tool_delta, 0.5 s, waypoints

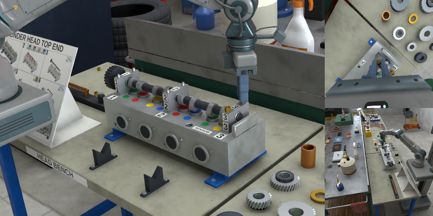R 149 521 1137, -1 100 0, 5 0 -100, 12. Base. Camera 712, -4 43 90, 100 9 0

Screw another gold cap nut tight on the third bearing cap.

R500500499500500499511 B500500500
